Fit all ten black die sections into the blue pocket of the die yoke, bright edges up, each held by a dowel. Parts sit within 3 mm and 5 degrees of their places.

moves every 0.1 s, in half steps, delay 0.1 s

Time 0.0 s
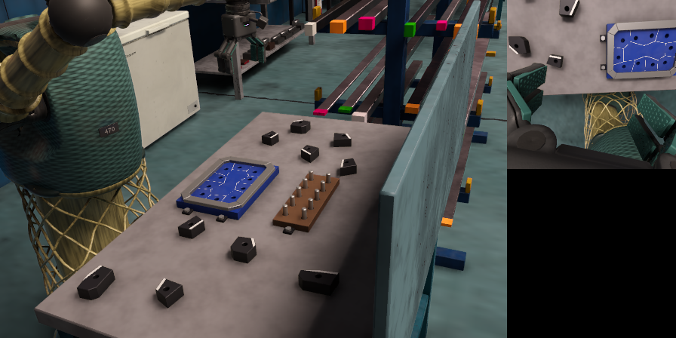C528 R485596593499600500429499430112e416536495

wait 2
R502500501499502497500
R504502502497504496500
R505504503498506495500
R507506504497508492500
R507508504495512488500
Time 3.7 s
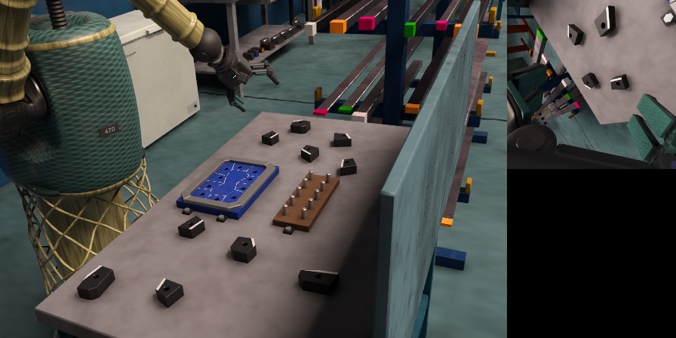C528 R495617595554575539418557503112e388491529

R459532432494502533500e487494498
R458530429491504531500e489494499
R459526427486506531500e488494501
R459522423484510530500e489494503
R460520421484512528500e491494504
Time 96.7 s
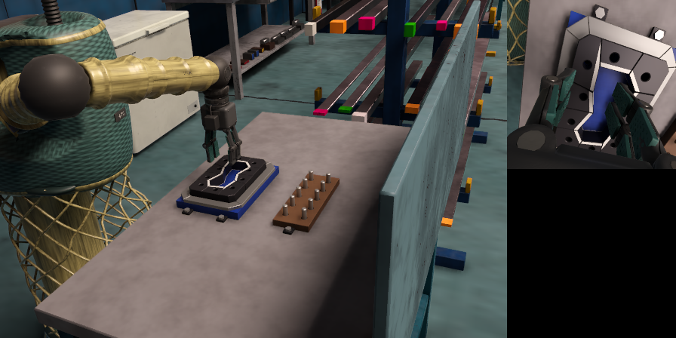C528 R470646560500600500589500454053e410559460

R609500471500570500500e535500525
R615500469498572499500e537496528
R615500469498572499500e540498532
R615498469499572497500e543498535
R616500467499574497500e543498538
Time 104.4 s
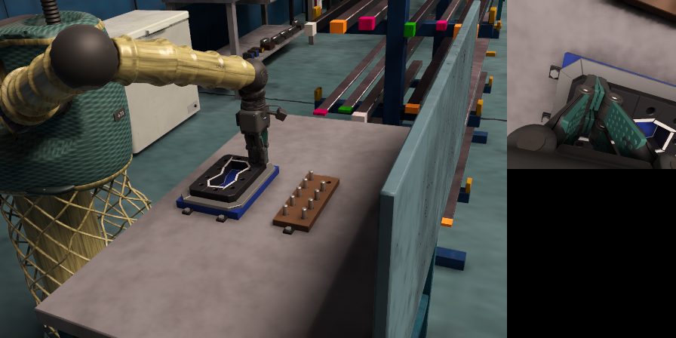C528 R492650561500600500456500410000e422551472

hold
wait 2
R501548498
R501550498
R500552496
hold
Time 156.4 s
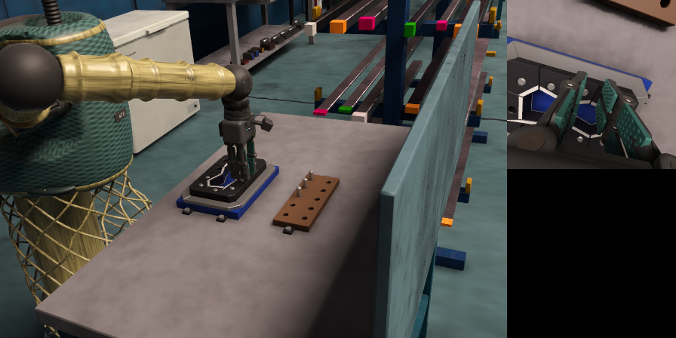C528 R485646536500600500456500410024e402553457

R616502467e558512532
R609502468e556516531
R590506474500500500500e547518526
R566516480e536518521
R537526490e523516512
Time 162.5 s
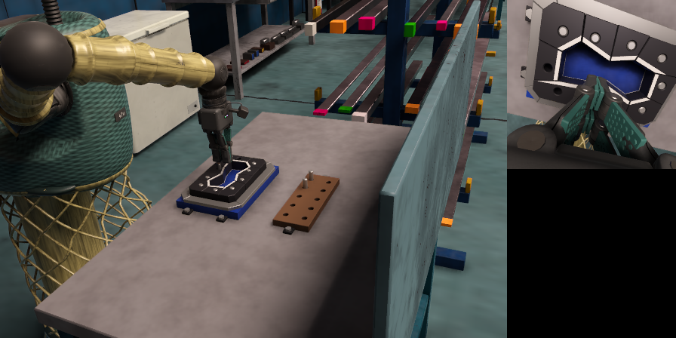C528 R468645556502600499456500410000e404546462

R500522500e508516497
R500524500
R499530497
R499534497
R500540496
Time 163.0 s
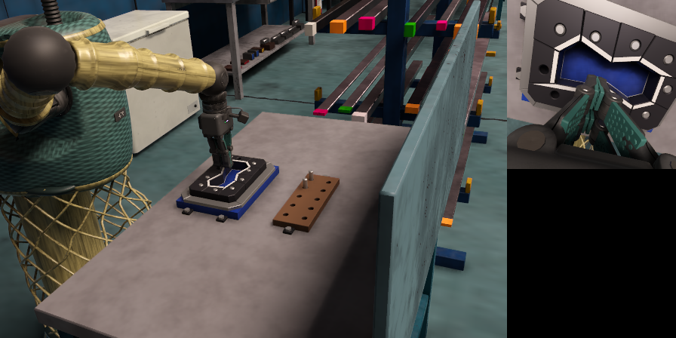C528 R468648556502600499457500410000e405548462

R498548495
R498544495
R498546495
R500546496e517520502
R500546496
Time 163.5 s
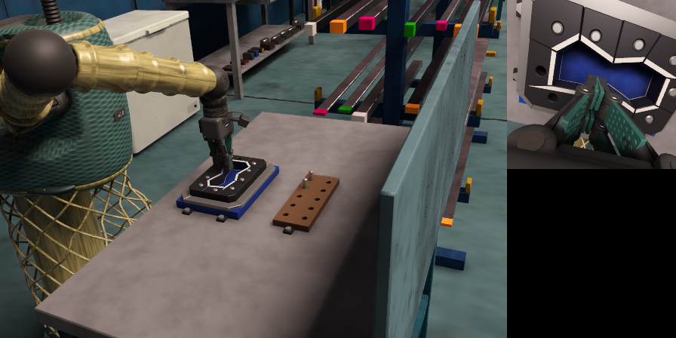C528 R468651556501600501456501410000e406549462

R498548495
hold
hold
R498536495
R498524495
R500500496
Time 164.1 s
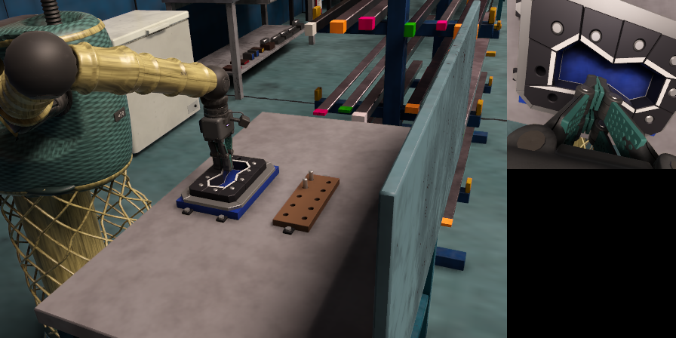C528 R468651556501600501456501410000e406550461

R504476493e491488500
R521470490e496492500
R546480485500500500524e508496506
R580494476e525506513
R608502465499500502500e538514517
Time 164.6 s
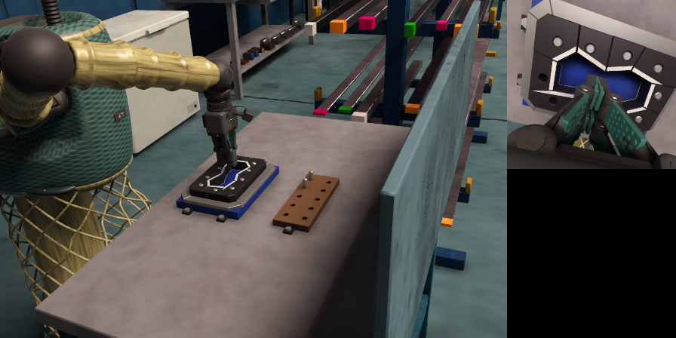C528 R473646553502600500456500410003e405548462

R621502461e545520521
R626500461500500500500e548520525
R627500459e551520528
R623502458e552520531
R609506464e548522529
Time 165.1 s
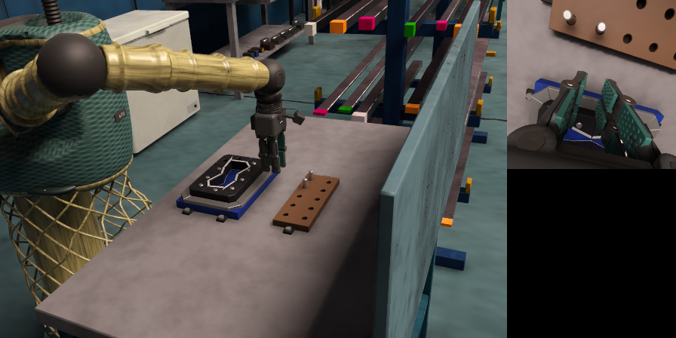C528 R505646543500600500456500410024e418554468

R586512472e543524526
R553524485498500499500e529522517
R523532494
R505528498
R500518500501500498500
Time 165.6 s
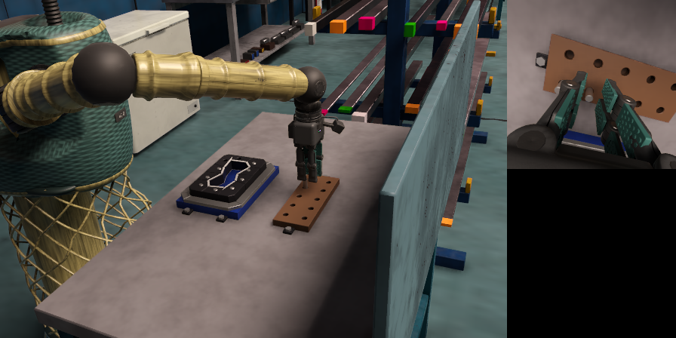C528 R525651536499600500456499410024e428560474

hold
hold
hold
R500500500500500500476
hold
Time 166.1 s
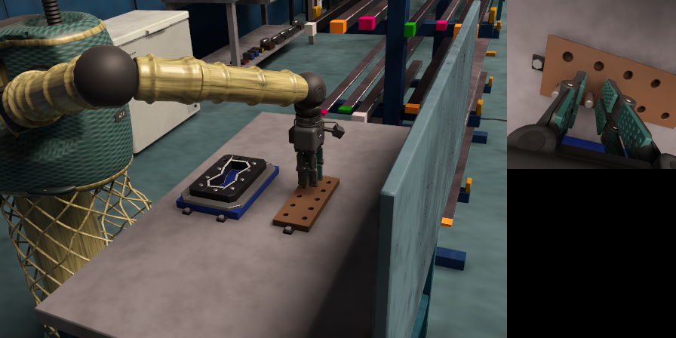C528 R525653536500600500456500410024e428561474

hold
hold
R499496502
R499486502
R499468502
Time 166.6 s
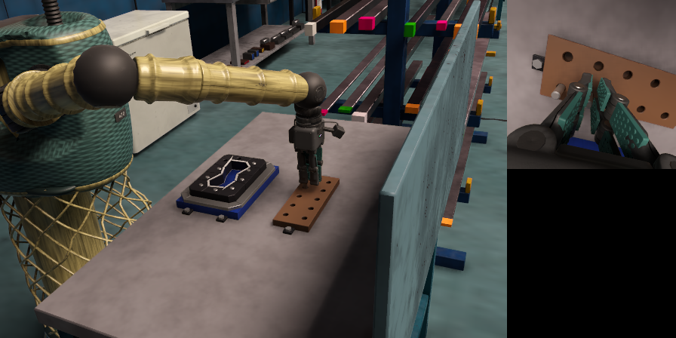C528 R525653536500600500456500410010e428560474

R495446504e487478498
R480438512e480474494
R458444525e473468491
R432460541e470468489
R409482554e466470487
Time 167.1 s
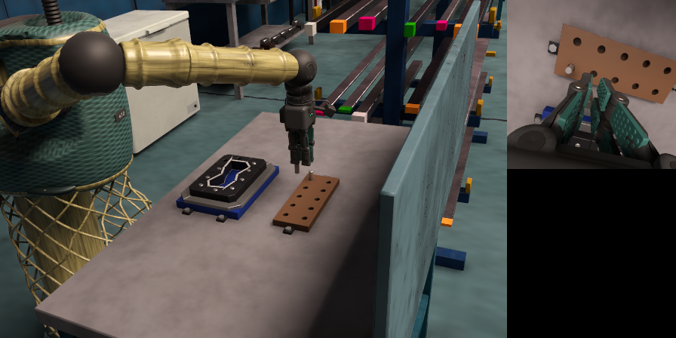C528 R518639540501600500456500410010e424554473

R396496561e469476486
R393500564e471478487
R390500565e476476494
R389500567e480476499
R398502562e486480502
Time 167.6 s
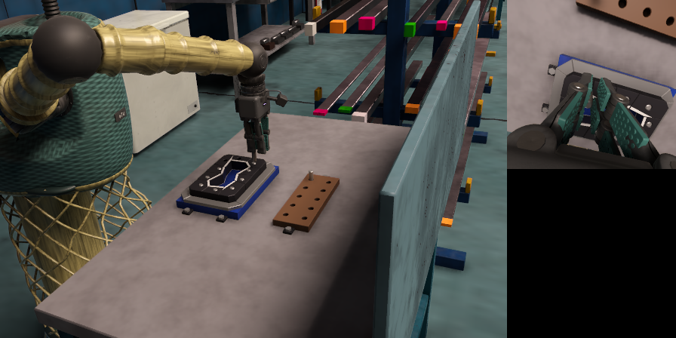C528 R490638557501600500456500410010e415546470

R412506554e493484505
R435508539e498490504
R463510524e503498504
R483510511e504504502
R495506504
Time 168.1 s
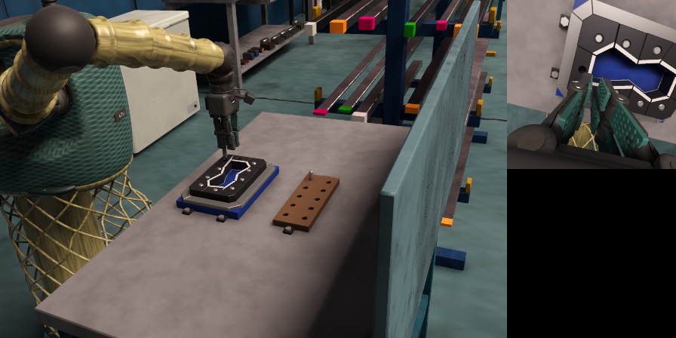C528 R471640568500600500456500410010e413542471

hold
hold
R500504500
R502510501
R502514501
R500516500
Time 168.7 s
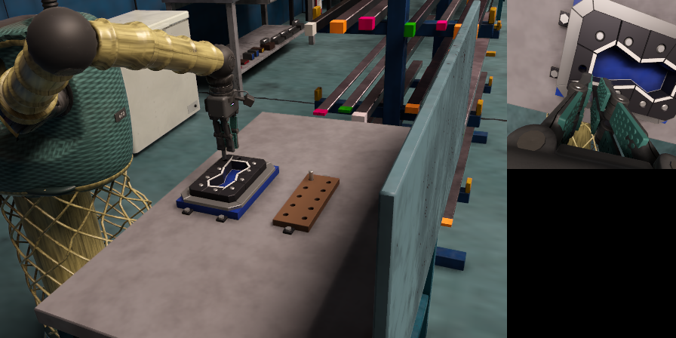C528 R471641568500600500456500410010e414543471

R499520502
R497526501
R499532502e512516499
R499536502e514520498
R499534502e513516500
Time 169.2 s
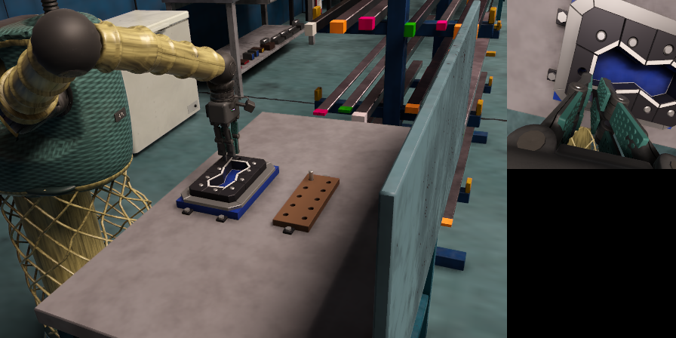C528 R471646568500600500456500410010e415544471

R499526502498500499510e509510500
R499516502499500497507e504506502
R499504502
R499478502
R497464501499500497500
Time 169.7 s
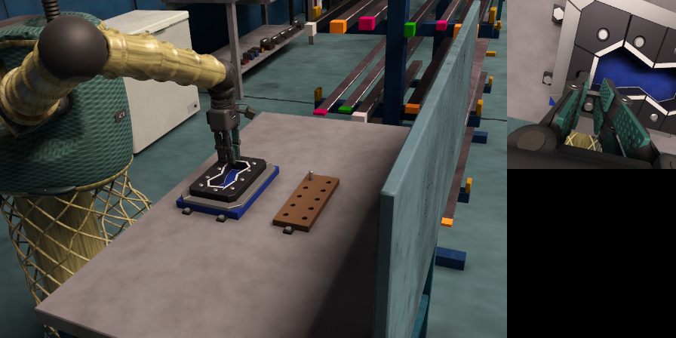C528 R471650568500600500456500410018e417546471

R499476502
R500492500
hold
R500500500498500499482
hold
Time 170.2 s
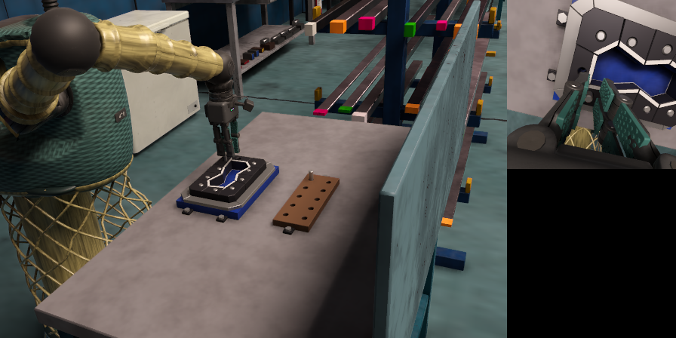C528 R471645568501600499456500410018e415543471

R501500503500500500500
hold
hold
R499506502e505510496
R499514502
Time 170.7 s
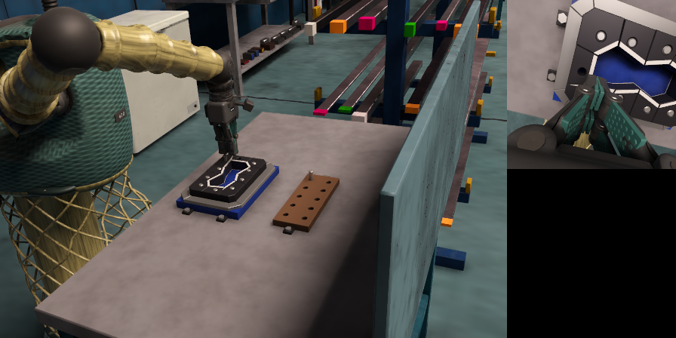C528 R471645568502600499456500410000e415543472

R501522498
R499526497
R499530497
R499536497
R500540496
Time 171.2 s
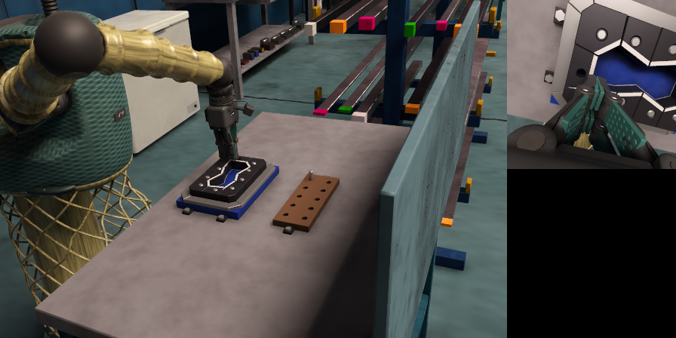C528 R471648568502600499456500410000e416545471

R500548496e514524498
R500546496
R500548496
R500552496
R500550496
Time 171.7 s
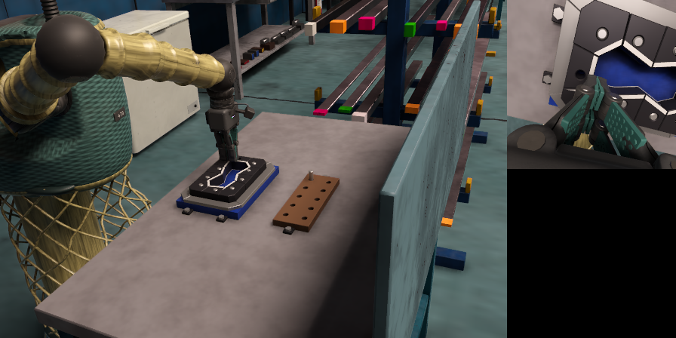C528 R471650568501600500456500410000e417546471

R500548496
hold
hold
R500538496
R500528496
R500504496e498500499
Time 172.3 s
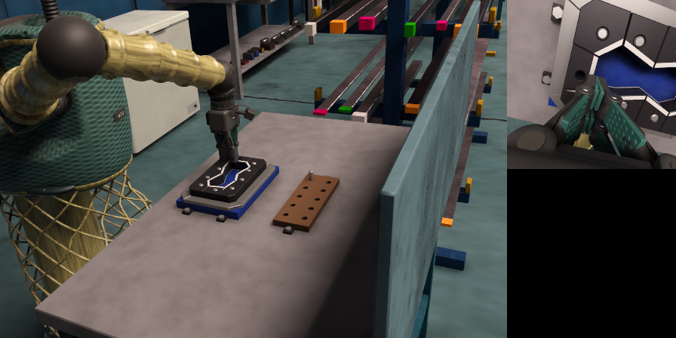C528 R471651568500600500456500410000e417547471

R503482495e490492497
R514474491
R528476490500500500524
R557488482e510506503
R586498472e520516506
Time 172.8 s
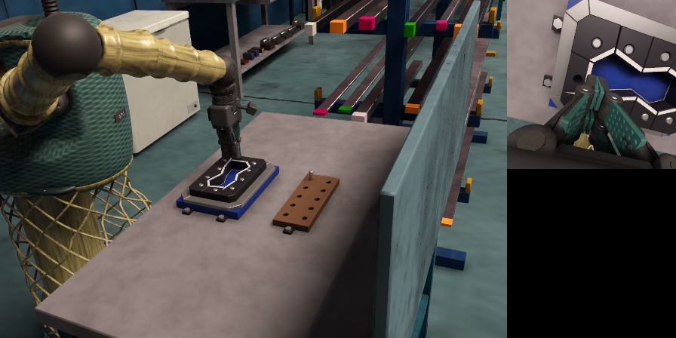C528 R474646566502600499456500410000e415545471

R604502464e527522509
R610502460e531522514
R615500460500500500500e536522518
R615500460e539526520
R612502461500500500500e542526524
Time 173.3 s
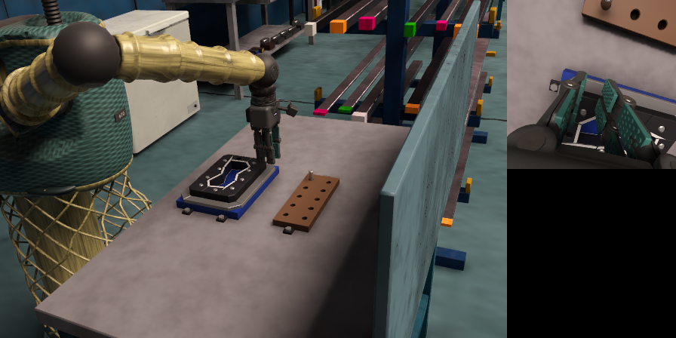C528 R502646556500600500456500410024e423551474

R607504463e542524528
R588508469e536524525
R566516478e528524519
R538526488
R513534496
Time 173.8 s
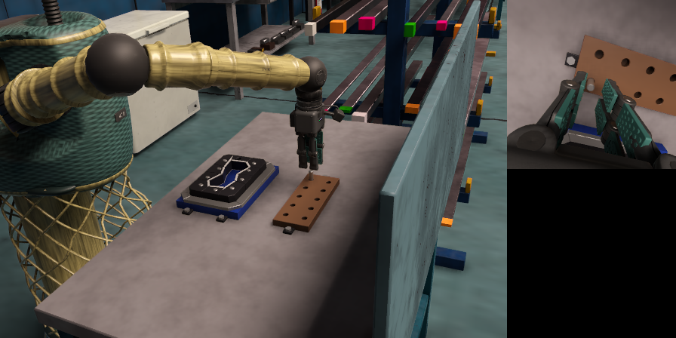C528 R528648547500600500456500410024e433558480

R503526499
R500514500
R499506502
hold
hold
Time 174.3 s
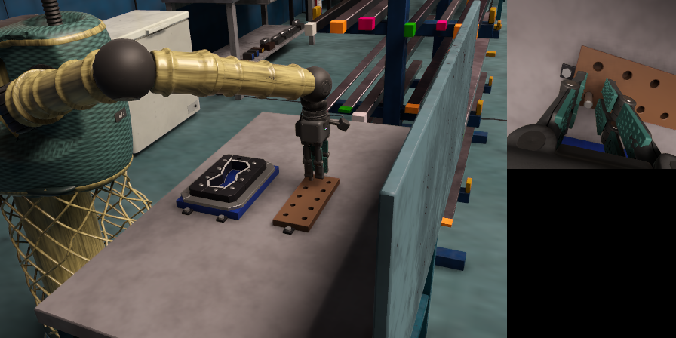C528 R530654546500600500456500410024e435560481

hold
R500500500500500500476
hold
hold
hold
hold
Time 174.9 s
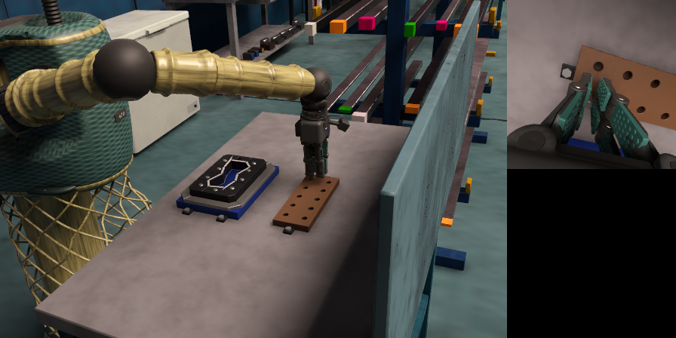C528 R530654546501600500456500410011e435560481

hold
R499494502
R499484502
R496464503e493488496
R494440504e487478495
R474436511e479468493
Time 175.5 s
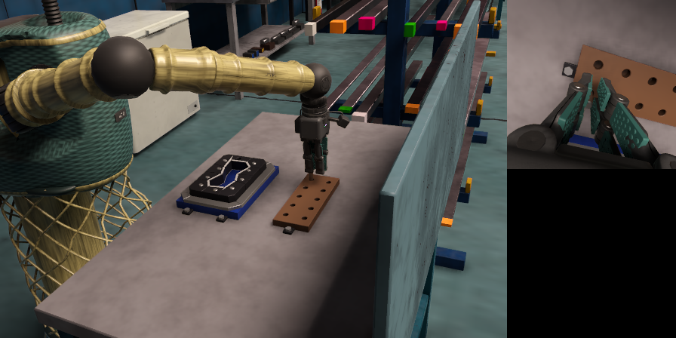C528 R530650546501600500456500410010e434559481

R444446525e470464489
R416464540e464464483
R395484552e463468481
R381498556e463472481
R379500557e467474485
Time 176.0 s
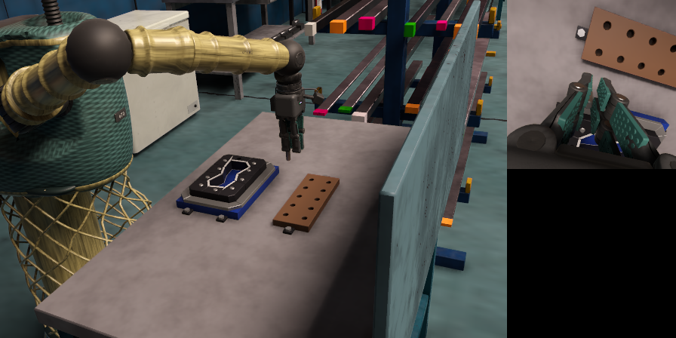C528 R512638555501600499456500410010e425549477

R385502553e472478488
R397504548e480482494
R422510538e489488499
R455512522e497496501
R479512510
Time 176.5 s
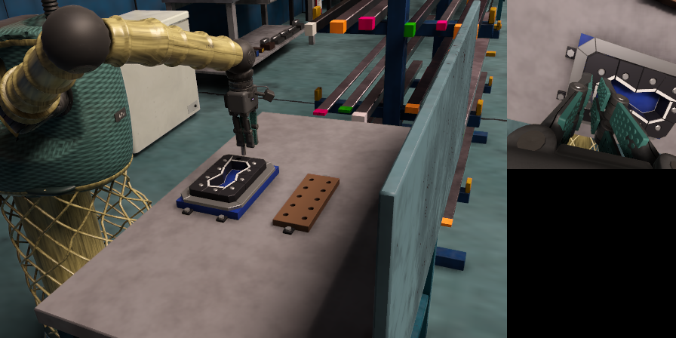C528 R483639568501600499456500410010e418543474

R494506504
hold
hold
hold
R502504501
R502510501
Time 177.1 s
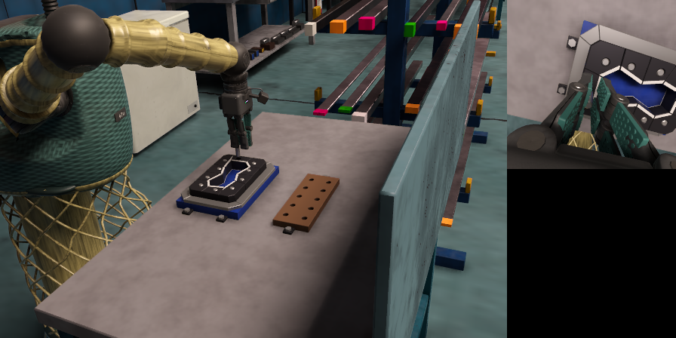C528 R481640569500600500456500410010e418543474

R500514500
R499516502
R499520502
R499524502e510516498
R499530502
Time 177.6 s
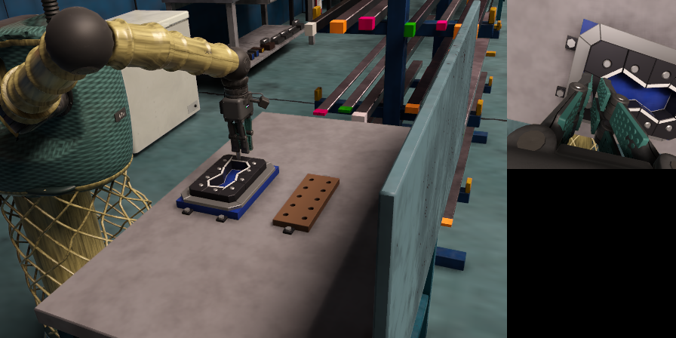C528 R481644569500600500456500410010e420544475

R500536500
R500534500
R500528500500500500510
R499518502500502500508
R500500500
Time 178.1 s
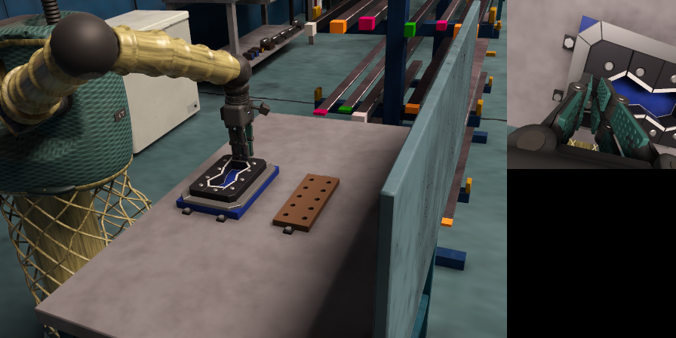C528 R481649569500600500457500410016e422547475

R500476500499500497500
R499464502498498495500e486484497
R499474502
hold
hold
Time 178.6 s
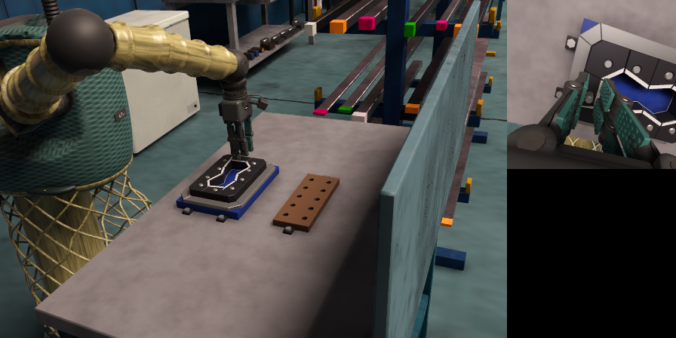C528 R481645569502600499457500410018e420544475

R500500500500500500482
hold
hold
hold
hold
